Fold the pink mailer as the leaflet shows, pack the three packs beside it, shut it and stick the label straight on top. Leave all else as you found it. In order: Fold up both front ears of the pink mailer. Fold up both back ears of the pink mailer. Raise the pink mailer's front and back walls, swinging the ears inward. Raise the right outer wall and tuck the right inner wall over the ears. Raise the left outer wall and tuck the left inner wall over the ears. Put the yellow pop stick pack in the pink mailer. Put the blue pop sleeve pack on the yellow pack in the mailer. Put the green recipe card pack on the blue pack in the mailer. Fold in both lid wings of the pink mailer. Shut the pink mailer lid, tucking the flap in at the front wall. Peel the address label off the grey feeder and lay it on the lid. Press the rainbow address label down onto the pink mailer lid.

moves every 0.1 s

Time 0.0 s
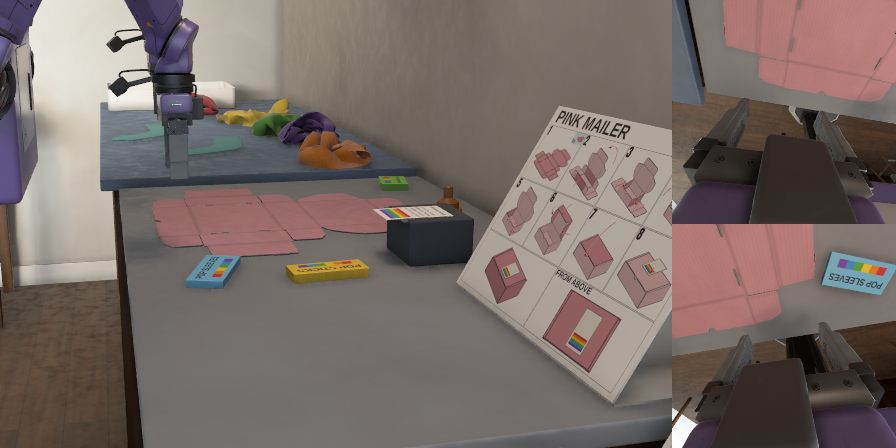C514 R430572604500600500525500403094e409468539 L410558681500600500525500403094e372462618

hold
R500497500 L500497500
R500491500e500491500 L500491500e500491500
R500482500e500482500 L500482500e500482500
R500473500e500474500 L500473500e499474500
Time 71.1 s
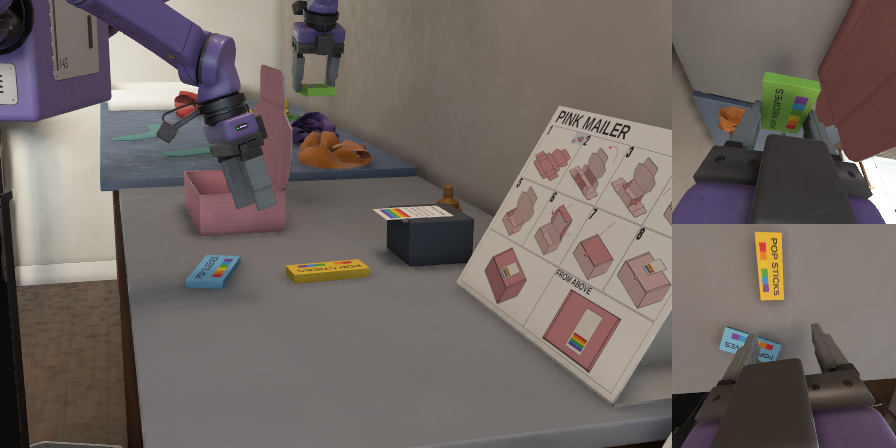C514 R467575560531595497547482413075e397484507 L481545695489596527407500464060e428481733

B477499568
B479499561
B483499551
L501500498 B487500539
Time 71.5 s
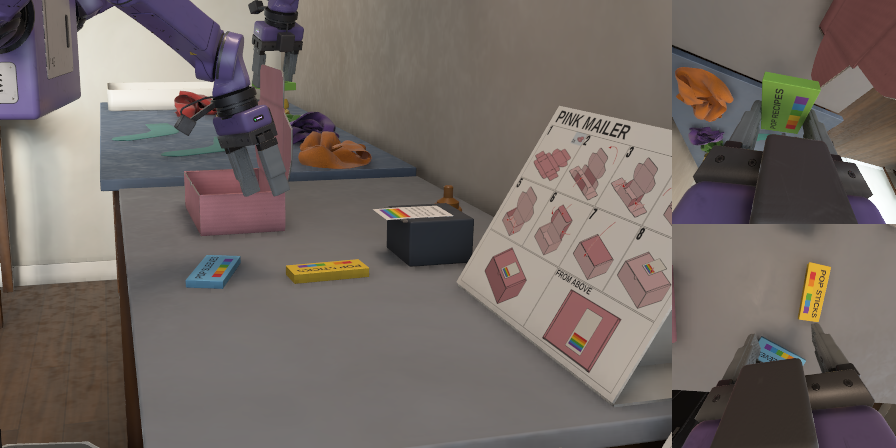C514 R469575581531595502561482423075e409484517 L460545717485596525414500449060e400481745

B492500525
R501501498 B496500513
L502500498 B490500512
B476500521
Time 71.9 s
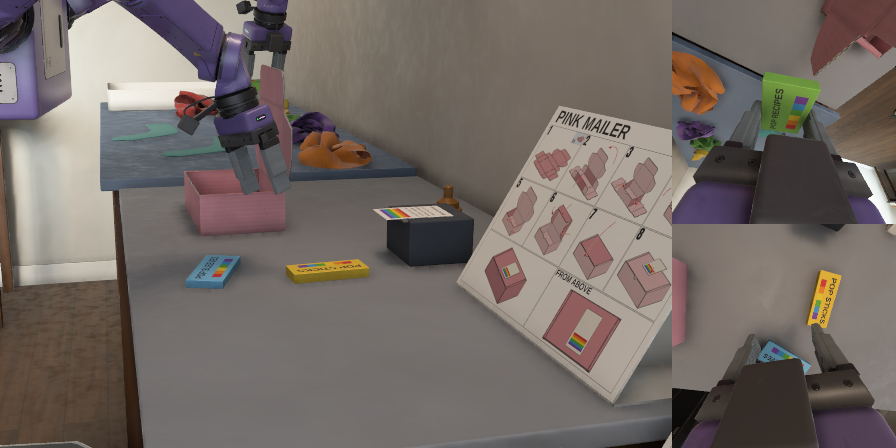C514 R469575584531595503563482425075e411484520 L455545720484596525416500446060e391481747

B460499531
L492497502 B451499533
B450499533
B458500527
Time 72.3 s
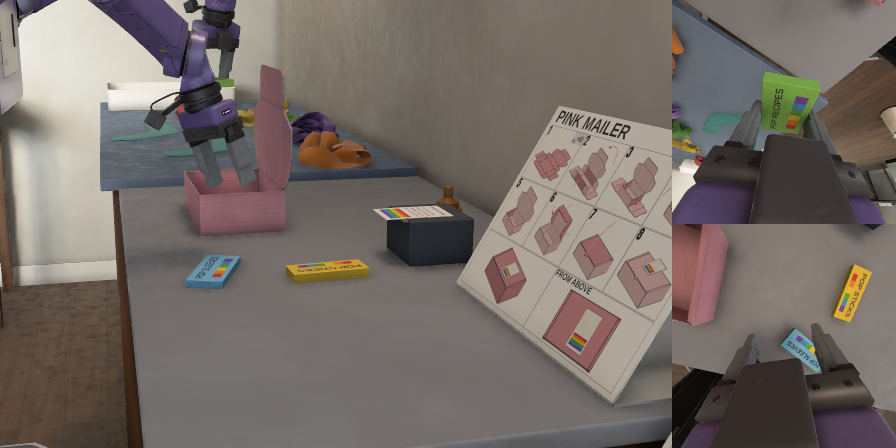C514 R452574595531595507571482432075e404484524 L423545729482596522422500437060e361481748

B474500517
R506504499 L508502499500501501500
hold
hold
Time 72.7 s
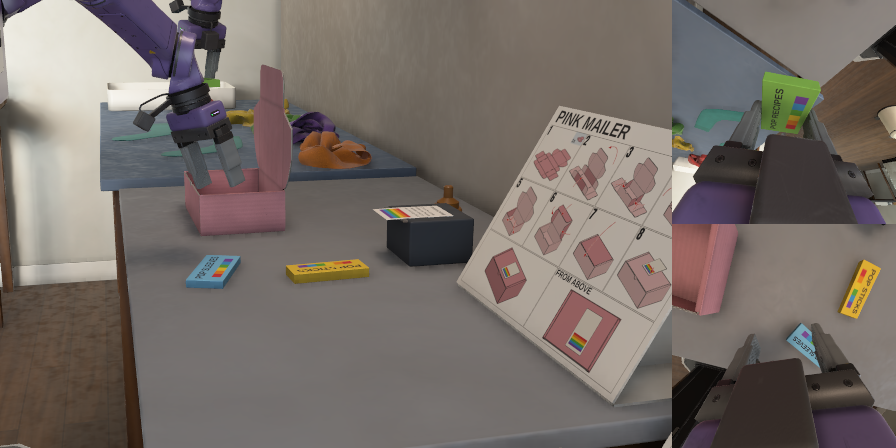C514 R449575596530595507572482433075e400484525 L419545729481596522423500437060e352481748

hold
hold
hold
hold
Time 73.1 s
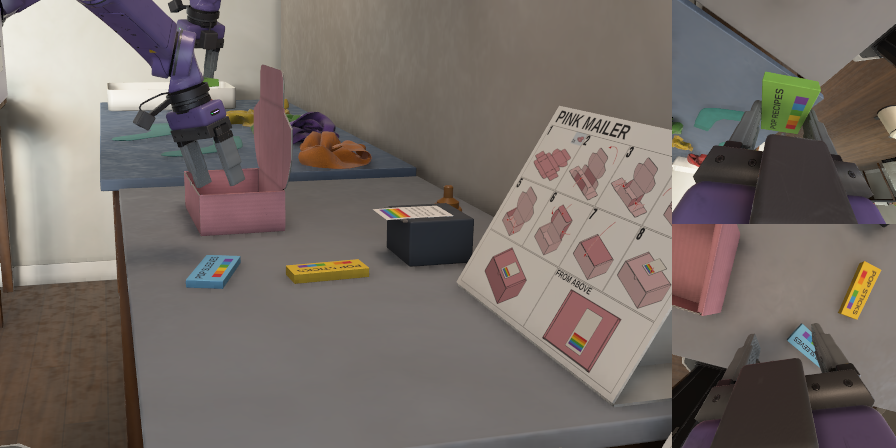C514 R449575596530595507573482434075e401484525 L418545729481596522423500436060e352481748

hold
hold
hold
hold
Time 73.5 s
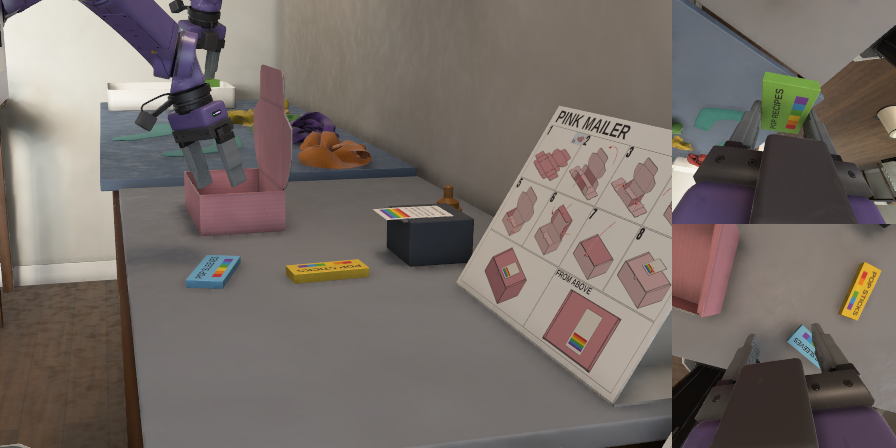C514 R449575597530595507573482434075e401484525 L418545729481596522423500436060e352481748

R522496488502506501493
R545494475505513502500
R565498464507518502500
R570506460507520502500e507514502
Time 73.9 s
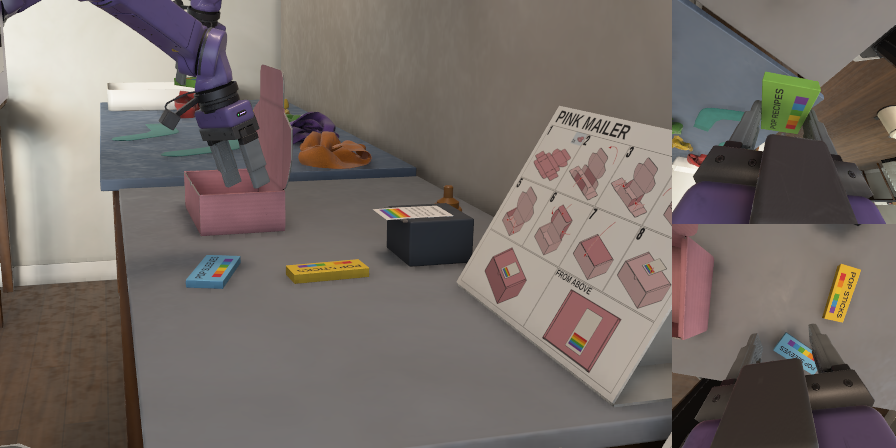C514 R463574589529595508563487423068e401485524 L419545729481596522423500436060e352481748

R571513459507520502500e514518509
R571518460506520502500e518519515
R568526461506520502500e522523521
R562533465506519502500
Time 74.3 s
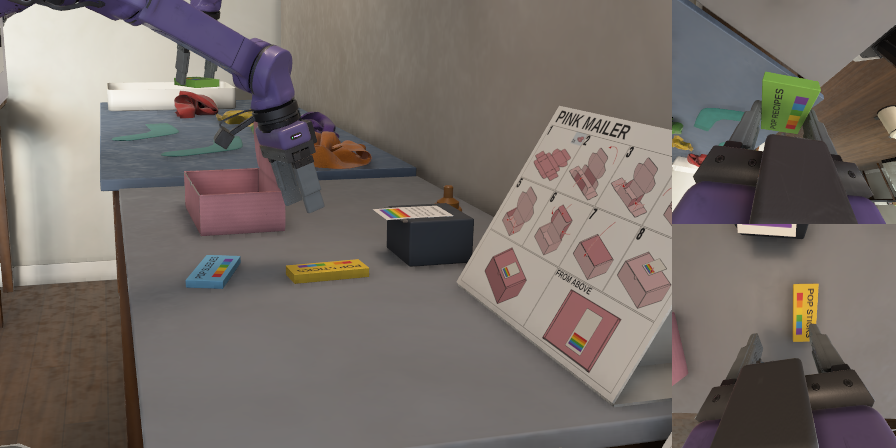C514 R487581575528596509544495410068e406492528 L418545729481596522423500436060e352481748

R545534474505515502500
R527528485504511501500
R511518494
hold
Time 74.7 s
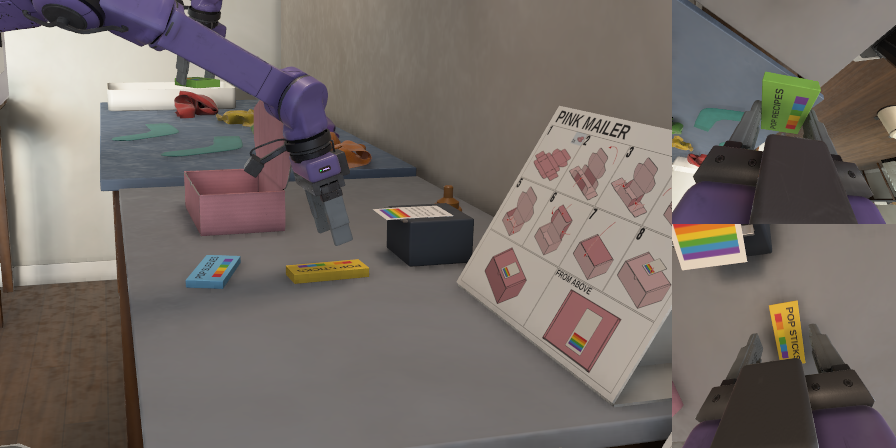C514 R496590570527596509533500405068e412499535 L419545729481596522423500436060e352481748

hold
hold
hold
R498515498
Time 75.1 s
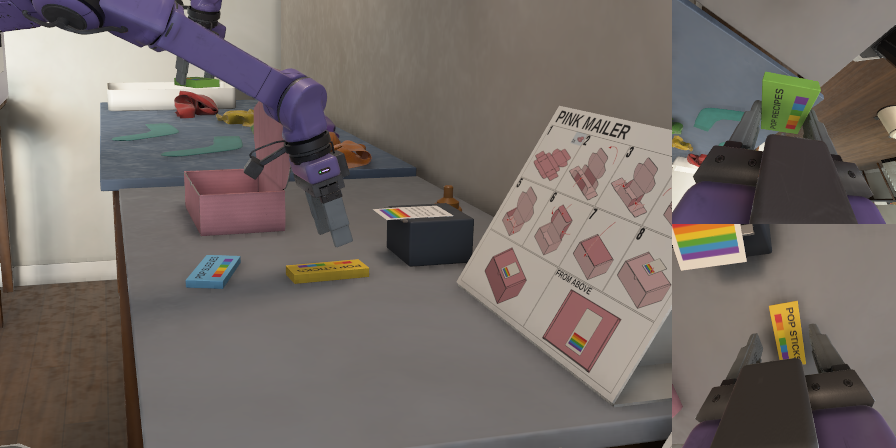C514 R496590570527596509532500405068e412499535 L419545729481596522423500436060e352481748

R496529496
R495537496
R498532497
R499521499
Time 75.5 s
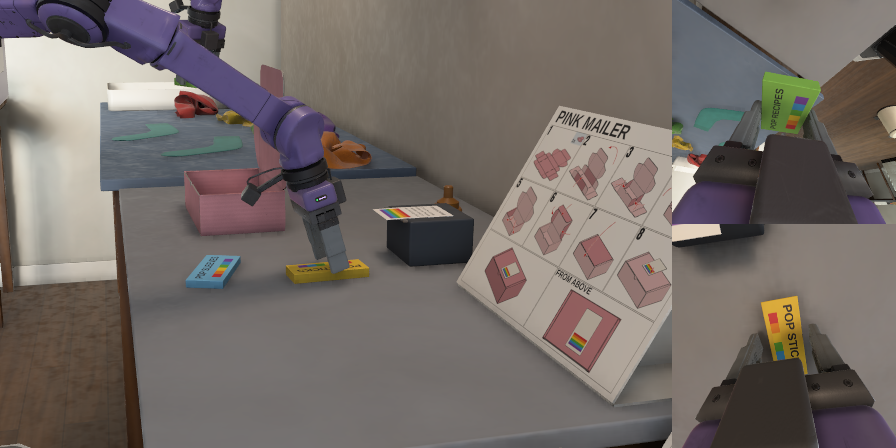C514 R495600569527596509532500405068e413504536 L419545729481596522423500436060e352481748

R500511500
R499504500
R500501500
hold
R500500500500501500478
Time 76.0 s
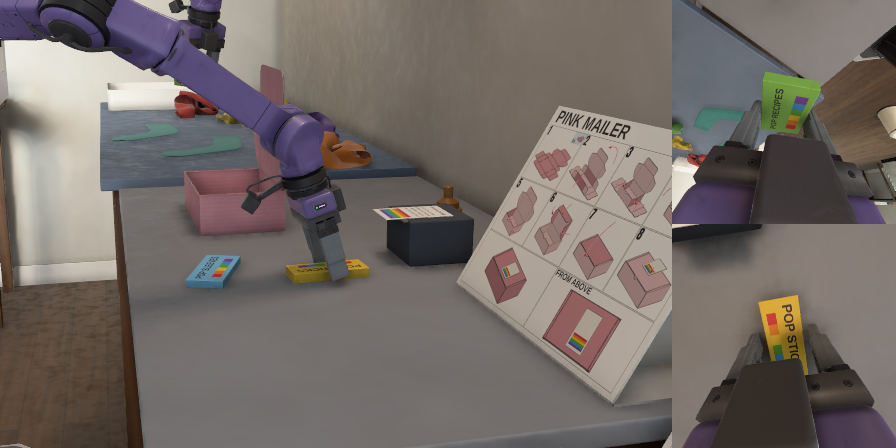C514 R495603568528596509533500405068e414505537 L418545729481596522423500436060e352481748

R500500500
hold
hold
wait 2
R500490500e496497494
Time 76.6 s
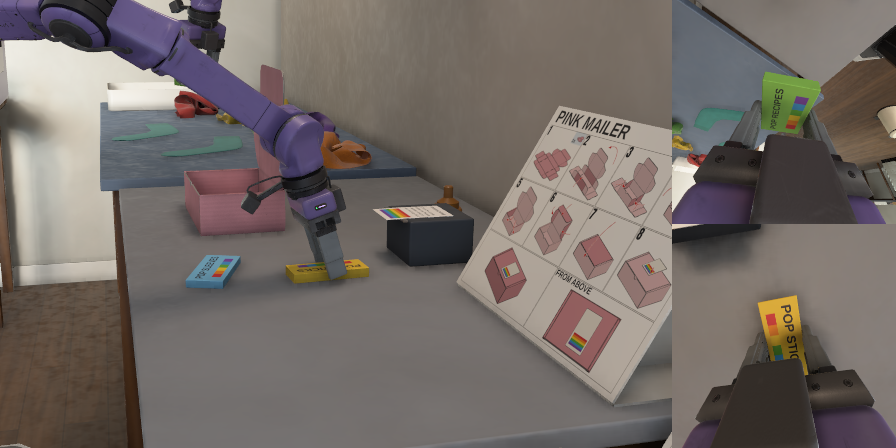C514 R495603569528596509532500405049e414505537 L419545729481596522423500436060e352481748

R498480503500498500500
R488471517499491501500
R475468534498482502500
R463470549497475503500
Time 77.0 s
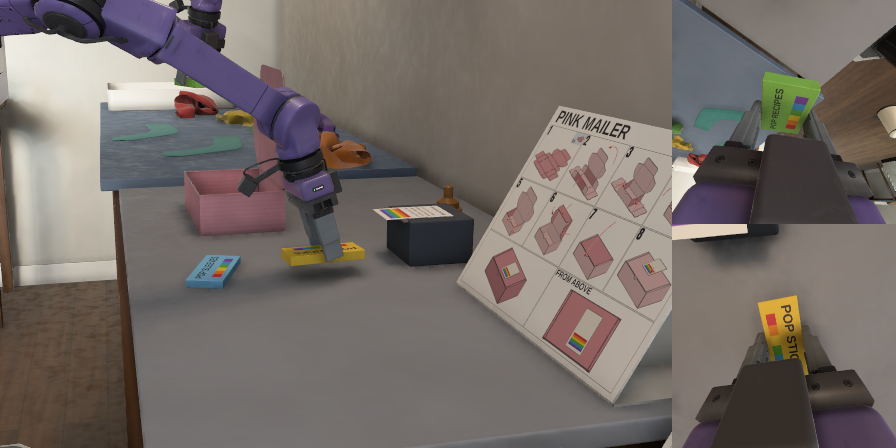C514 R492595573526596511539499408049e412501535 L419545729481596522423500436060e352481748

R458474555497472503500e497481499
R455476557497471504500e498485501
R455476556498472503500
R455473556498471503500
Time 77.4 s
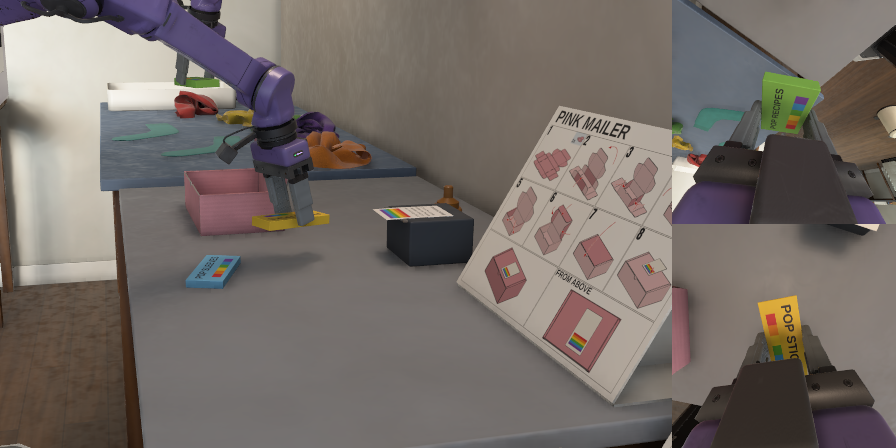C514 R478587591519597514566498425049e411495535 L419545729481596522423500436060e352481748

R456471555499471503500
R457472557499471502500e504487514
R458475559500471502500e506490518
R461481562501472502500e509494524
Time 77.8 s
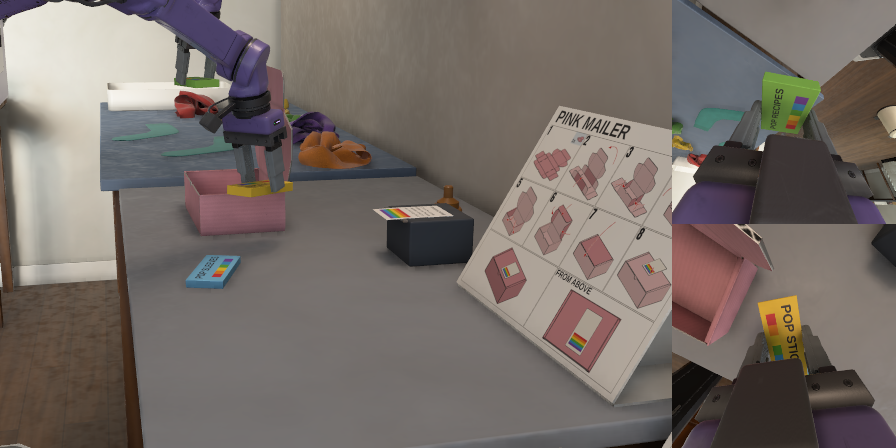C514 R464578610511598518587499451049e412490539 L418545729481596522423500436060e352481748

R463487565502472502500e512498531
R465494567502472502500e514502537
R467499568503471501500e514506540
R469503569503471500500e514511545
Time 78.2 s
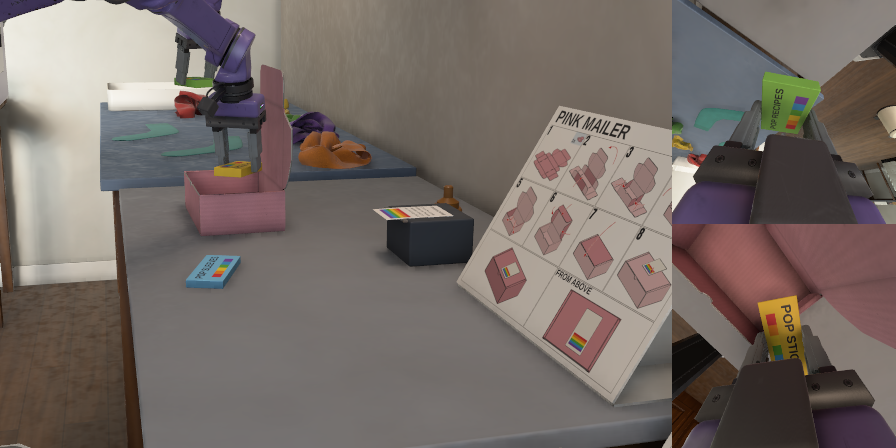C514 R452574632503598522598501482049e416489550 L419545729481596522423500436060e352481748

R471506570504472500500e512515547
R474510570505472500500e511521552
R478512568505474500500e508525552
R486511554505479499500
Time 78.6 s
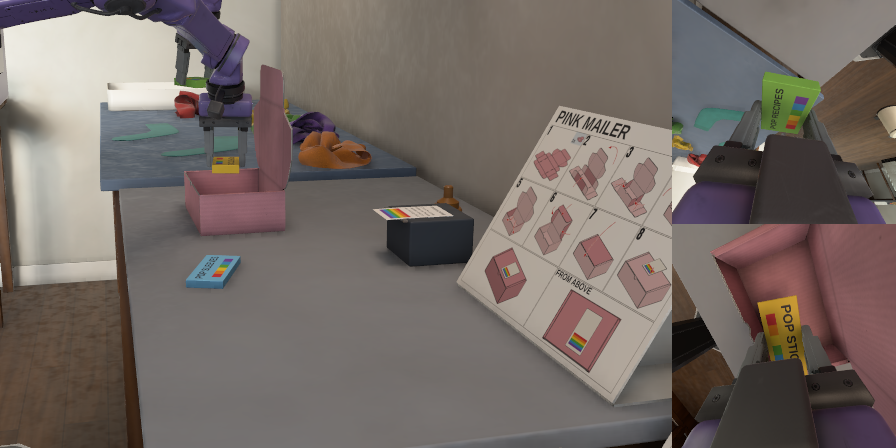C514 R443577656495596526599502515049e420495567 L419545729481596522423500436060e352481748

R494509537504485499500
R500505519
hold
hold
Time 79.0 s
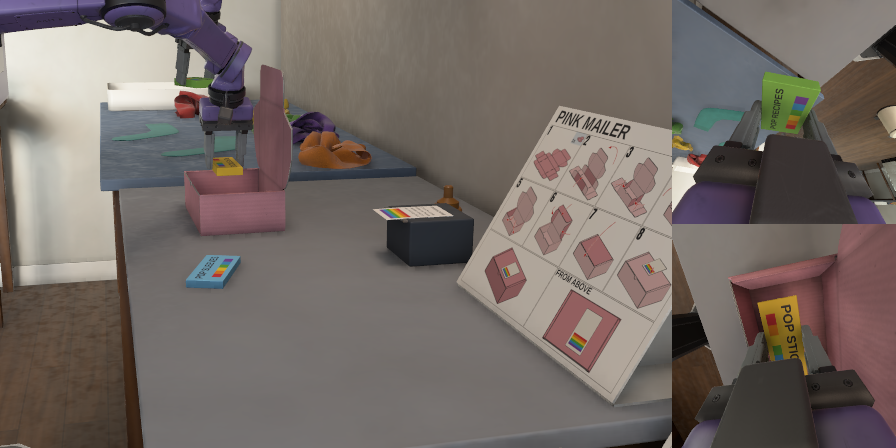C514 R442580666492596528596500528049e421500575 L419545729481596522423500436060e352481748

hold
hold
R501519500
R501537500
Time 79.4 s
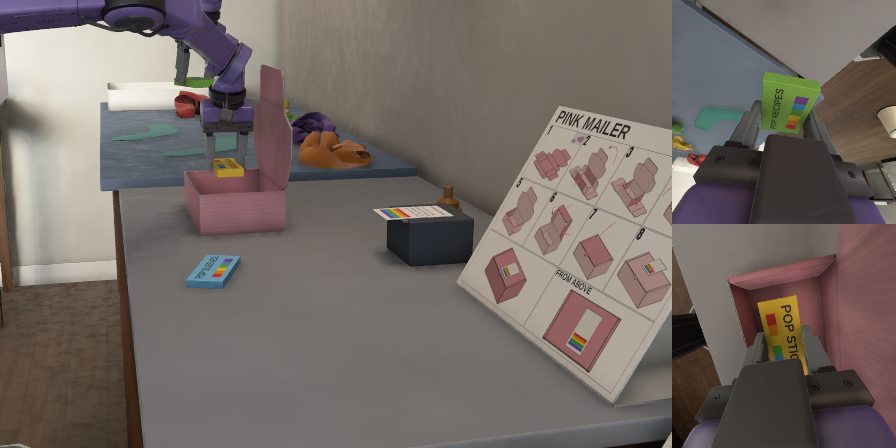C514 R442582666492596528596500528049e421500575 L418545729481596522423500436060e352481748

R501553500
R501554500e499531509
R500544500500500499500e499528508
R499531499
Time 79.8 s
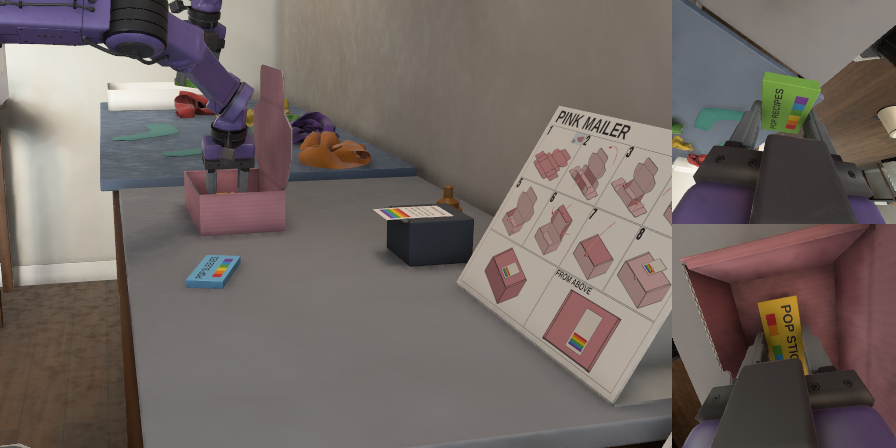C514 R443599666492596528596500528049e421510579 L419545729481596522423500436060e352481748

R500516499
R500508499500500500516
hold
hold
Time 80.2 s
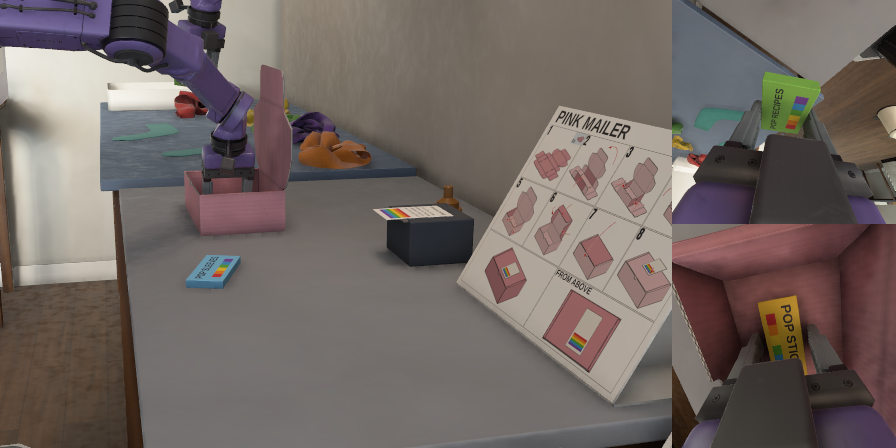C514 R443602666492596528596500528065e421513579 L419545729481596522423500436060e352481748

hold
R500500500
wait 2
R500478500
R500456500
R500436500e502463489
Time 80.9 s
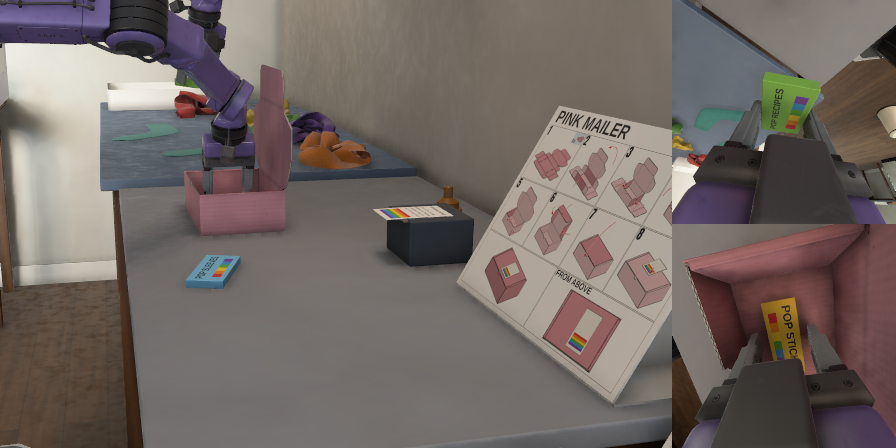C514 R443594666492596528596500528065e421510578 L419545729481596522423499436060e352481748

R499434495499500500510e500462485
R501448475497502500500e499467472
R504466449495505500500e498473456
R507484428493507500500
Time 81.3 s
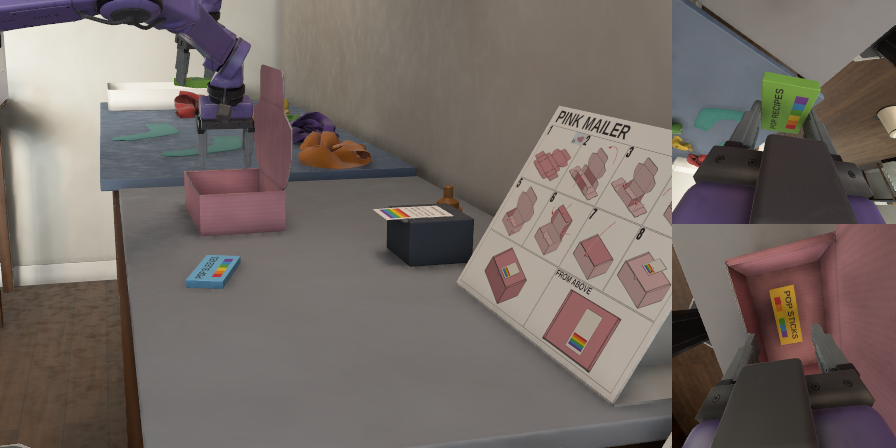C514 R443578657494597525597500524075e421498570 L418545730481596522423499436060e352481748

R508494419493508501500
R507501416493509501500e488488441
R506504416492509501500e484493441
R506506416492509500500e481496443
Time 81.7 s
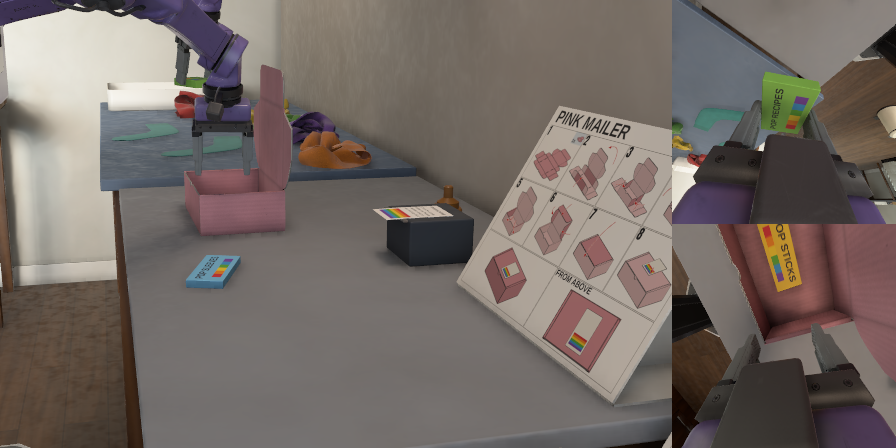C514 R445577629495598518599502515075e417493550 L419545729481596522423500436060e352481748

R507507416492508500500e478498446
R507508416492508499500e475502447
R507509415492508499500
R507511416492509499500
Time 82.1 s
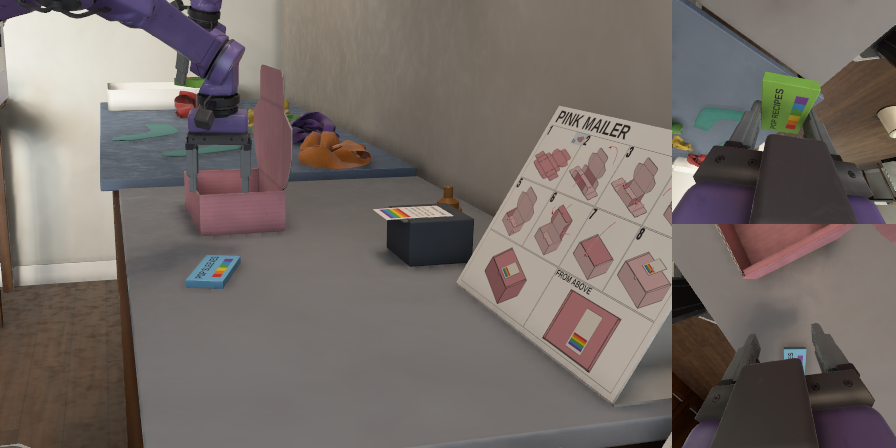C514 R447579605498599512600502506075e409493532 L419545729481596522423500436060e352481748

R507514416492509499500
R507520418492509499500e469515460
R506525423493509499500
R504527442494507499500
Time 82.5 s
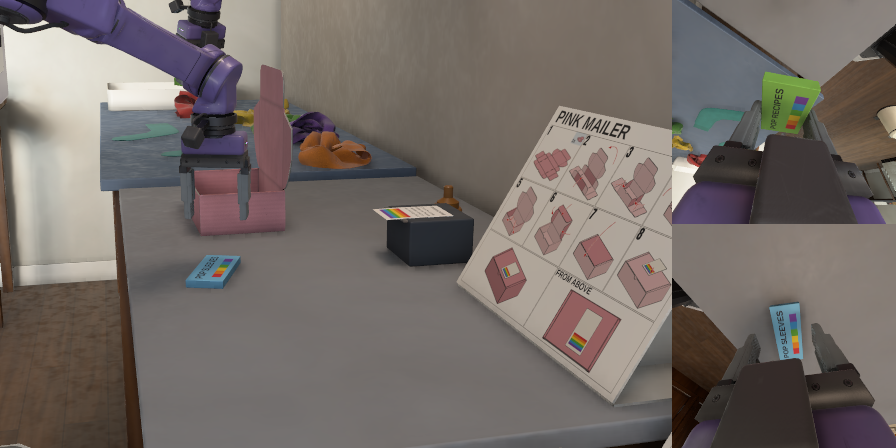C514 R449585578500600504600500496075e398497518 L418545729481596522423500436060e352481748

R502524463495505500500
R501516484
R500508494498501500500
hold
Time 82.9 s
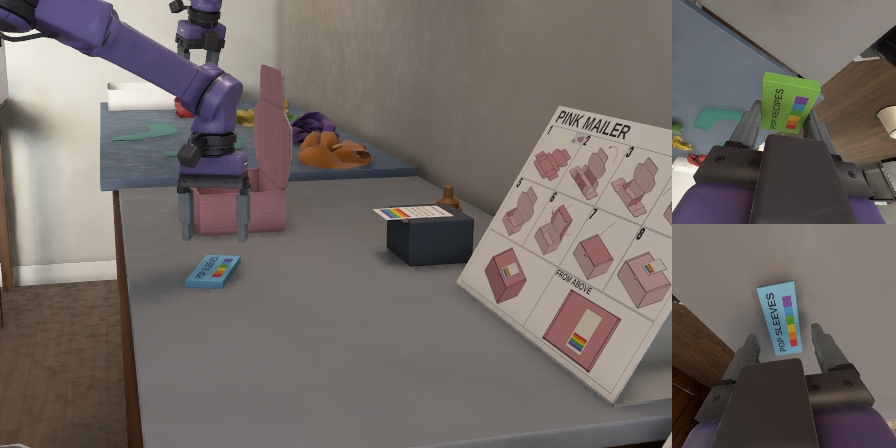C514 R450591569500600500600500492075e396499516 L419545729481596522423500436060e352481748

hold
R500500499
hold
R500493495
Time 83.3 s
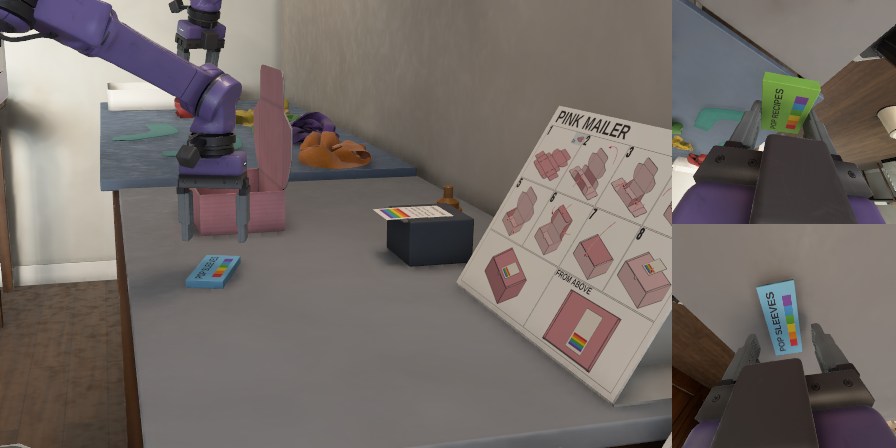C514 R450591569500600500600500492075e396499515 L419545729481596522423500436060e352481748

R498480487
R497479478
R495493472
R495510474
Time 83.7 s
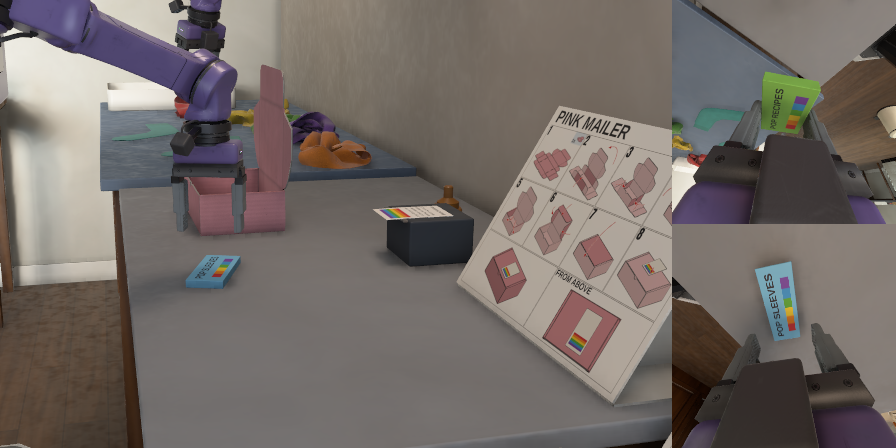C514 R449586562501600500600499492075e391500511 L418545729481596522423500436060e352481748

R497518483
R499515492
hold
R500503500
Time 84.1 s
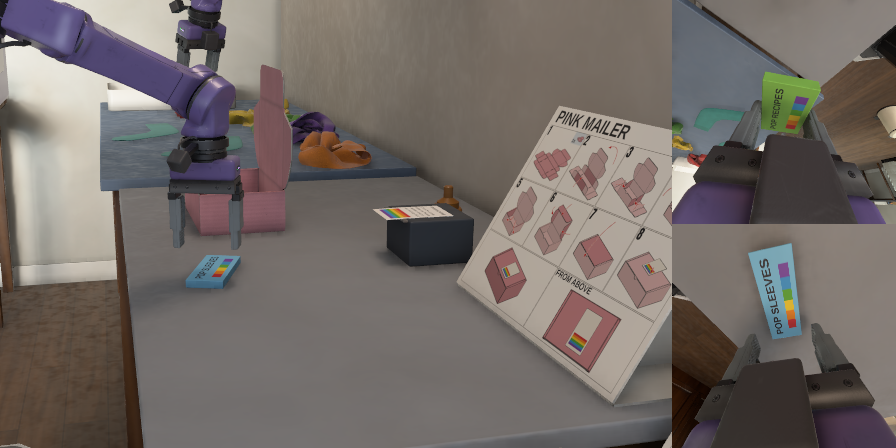C514 R448591559500600500600500492075e389502510 L419545729481596522423500436060e352481748

hold
hold
hold
R498493500500516500500
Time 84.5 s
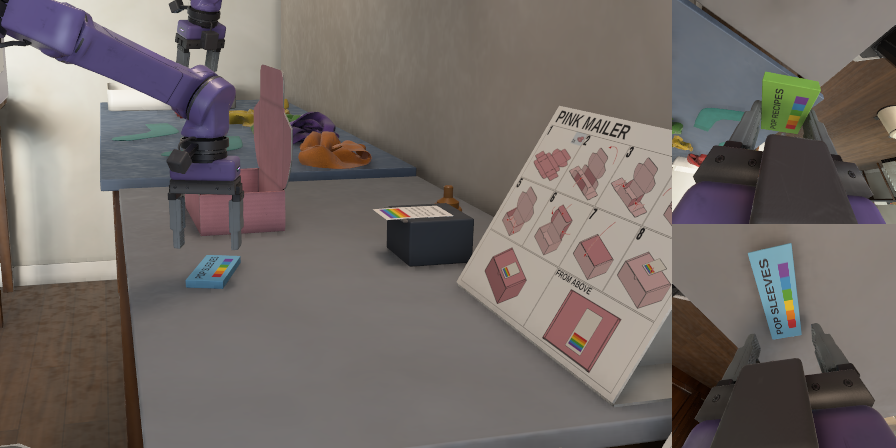C514 R448591559500600500600500492075e389502510 L419545729481596522423500436060e352481748

R496486500500533500500
R491481500500547500500e488502492
R487483500500551500500
R483487500500551500500
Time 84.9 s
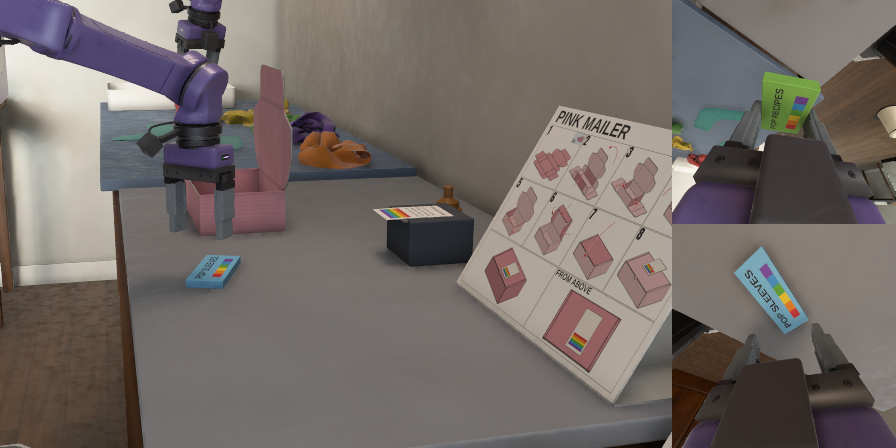C514 R445586559500600500583499444075e386502508 L418545729481596522423500436060e352481748

R482491500500551500500
R482500500500551500500
R484507500500552500500
R488515500500552500500
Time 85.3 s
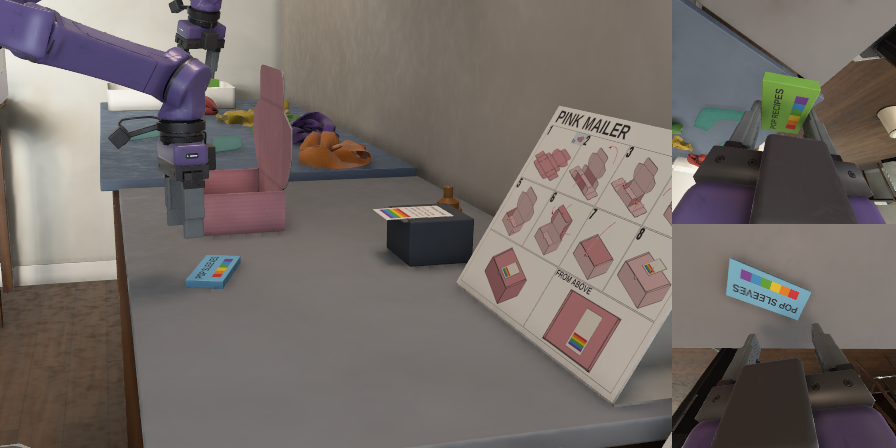C514 R440585559501600500544499410075e381504505 L418545729481596522423500436060e352481748

R493518500501550500500
R496517500501540500500
R498512500500527500500
R499506500500514500500
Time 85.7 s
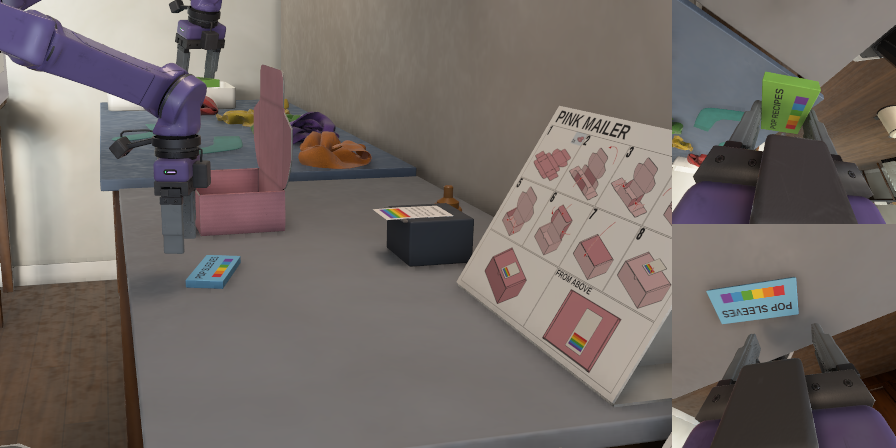C514 R438591559500600500496500400075e381505505 L419545729481596522423500436060e352481748

R500502500500506500500
hold
hold
hold
R503492502500483500500
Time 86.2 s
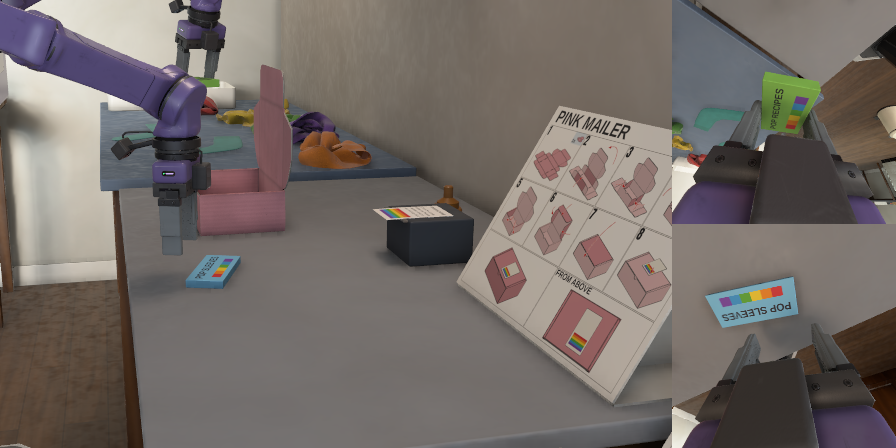C514 R438591559500600500491500400075e382504505 L419545729481596522423500436060e352481748

R506485505500467500500
R510480509500453500500e508494505
R513483513500450500500e513491508
R516487515500449500500e519491512
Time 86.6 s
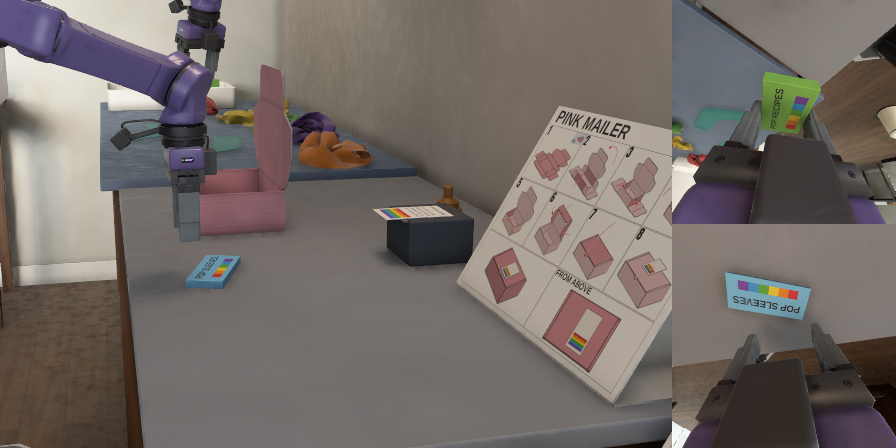C514 R440587560500600500527500404075e384503506 L418545729481596522423500436060e352482748

R519492516500449500500
R519498517500448500500
R518506516500448500500
R514513512500449500500
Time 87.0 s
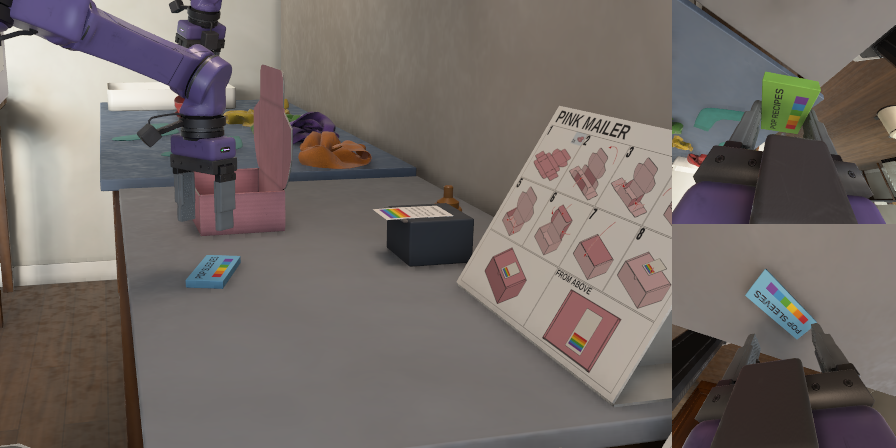C514 R447585567500600500581500441075e391499512 L419545729481596522423500436060e352481748

R509519508500451500500
R505518504500460499500
R502514502500472499500
R500507500500485499500
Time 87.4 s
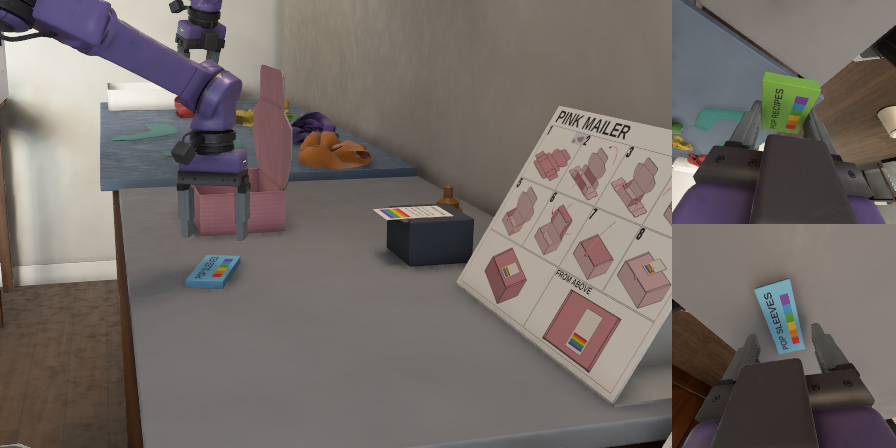C514 R450590569500600500599500483075e396499515 L419545729481596522423500436060e352481748

hold
hold
R500500500
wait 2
R498504490e494507494
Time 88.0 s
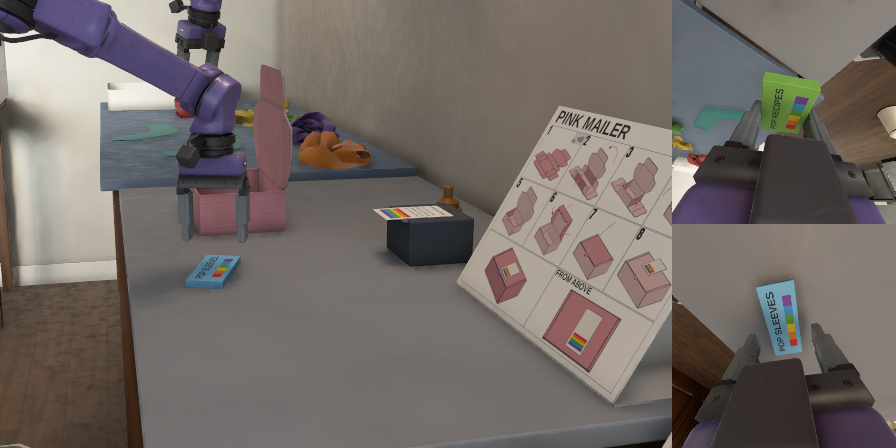C514 R450591569501600500600499492075e396500515 L419545729481596522423500436060e352481748

R497508481
R495512472
R496512472
R497515480
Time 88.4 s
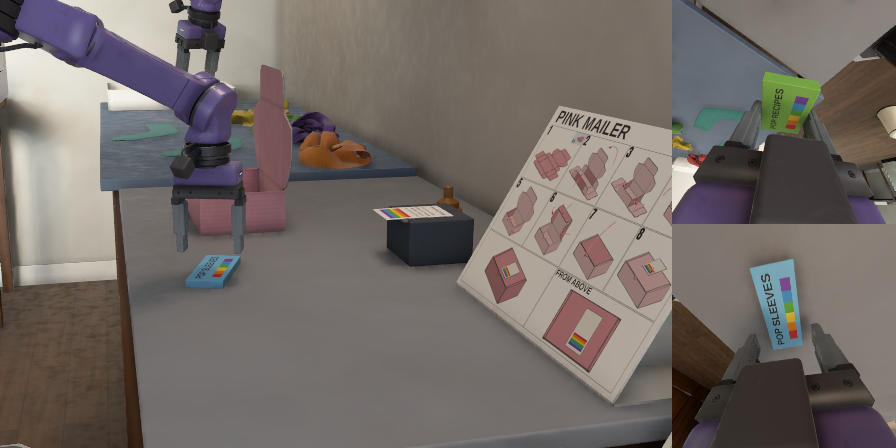C514 R449594563501600500600499492075e392503511 L419545729481596522423500436060e352481748

R499518490
R500522497
R500523500
R500519500
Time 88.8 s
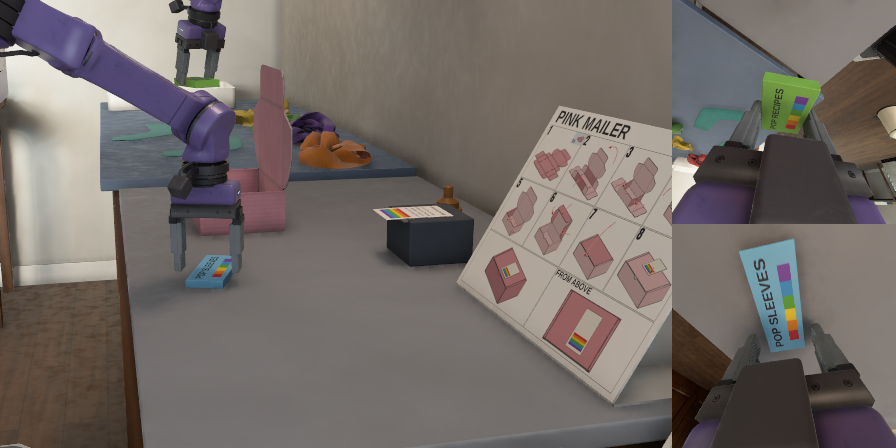C514 R448600559500600500600500492075e393504512 L419545729481596522423500436060e352481748

R500511500
hold
hold
hold
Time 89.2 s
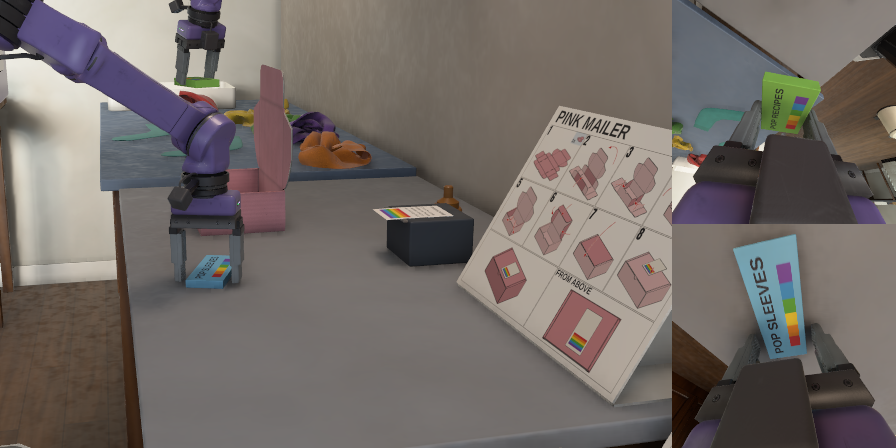C514 R448604559501600500600499492075e394504513 L419545729481596522423500436060e352481748

R500500500500500500478
hold
hold
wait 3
R500491500
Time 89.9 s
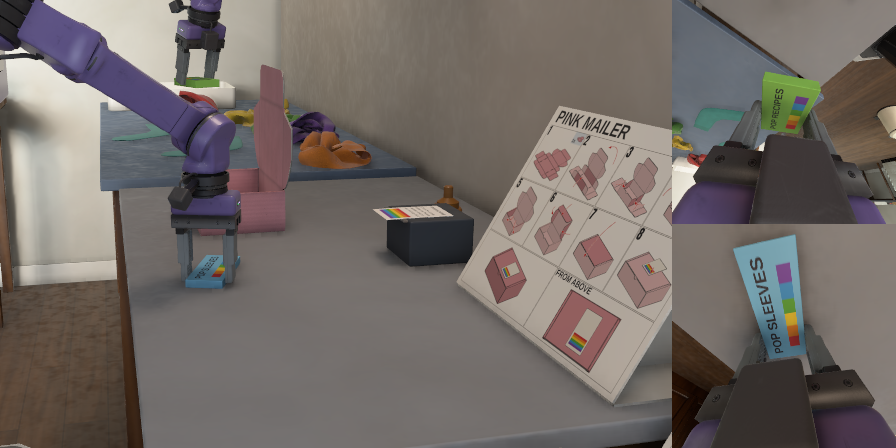C514 R448604559501600500600499492055e394504513 L419545729481596522423500436060e352481748

R499480503
R496469520500498500500
R492464540500495500500e507489507
R491466559500493500500e521486520
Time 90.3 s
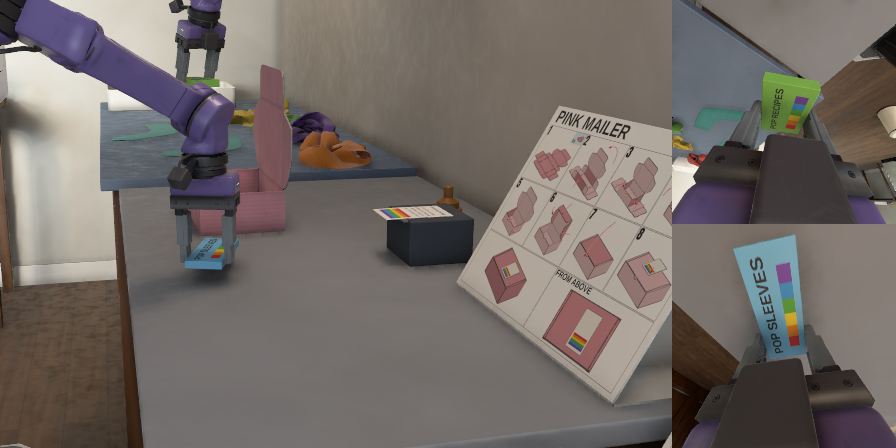C514 R447596564501600500600499494055e393502513 L418545729481596522423500436060e352481748

R493470568500493501500e529484529
R496474572500492501500e535481539
R499476573500492500500e535480544
R502477572500492500500e534483549
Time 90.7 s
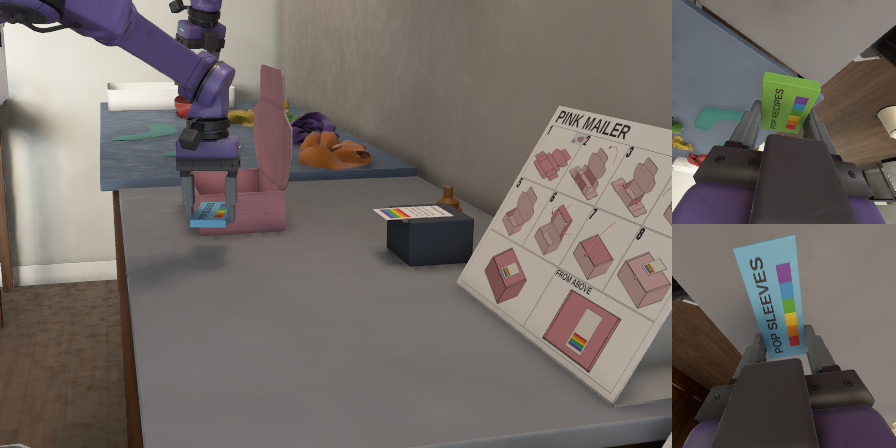C514 R446587584500600499600500501055e404496524 L419545729481596522423500436060e352481748

R504477573501493500500
R504479574501493500500
R503482575501493500500
R500487575500492500500e521495561
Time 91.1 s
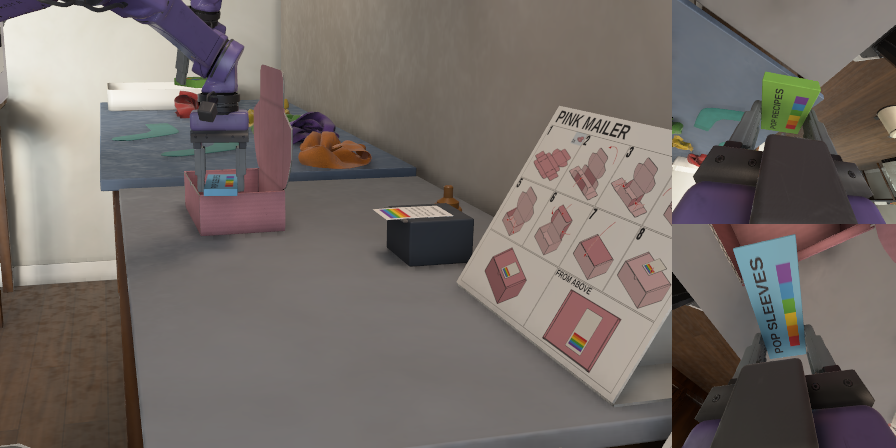C514 R447580608500600499600500510055e414491543 L419545729481596522423500436060e352481748

R496492576500492500500e517500562
R491497576501492500500e513504562
R488501576501492500500e509507564
R487505575501493500500e505512566
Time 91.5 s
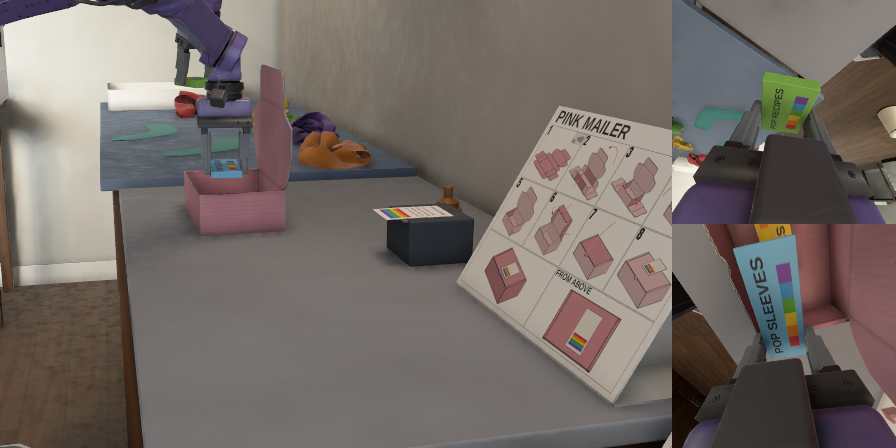C514 R446577634500600499598500519055e419491564 L419545729481596522423500436060e352481748

R489508572501493499500e500514563
R495509557501494499500e498516552
R500508538
R504505518
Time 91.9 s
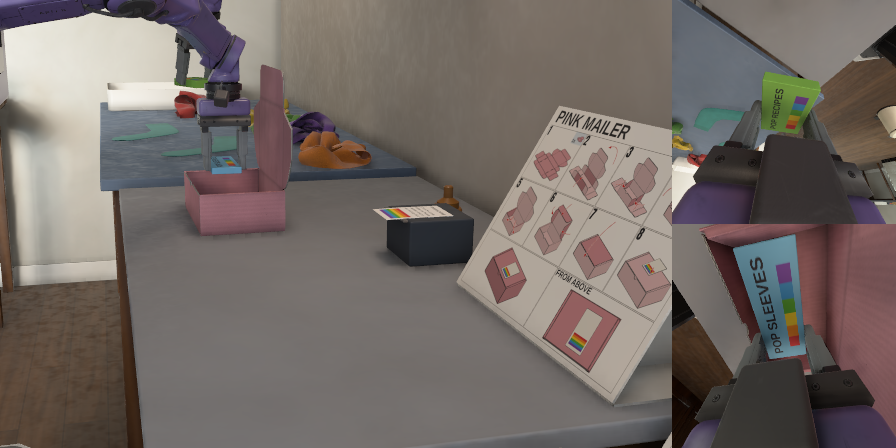C514 R443580658500600499596500527055e419496583 L419545730481596522423500436060e352481748

hold
hold
hold
hold
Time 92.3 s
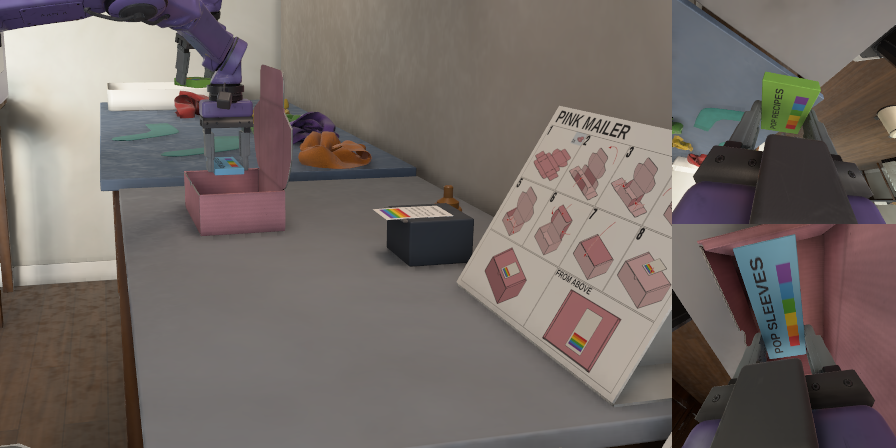C514 R444581659500600500596500527055e419497585 L419545729481596522423500436060e352481748

hold
R500514500
R500529499
R500542499
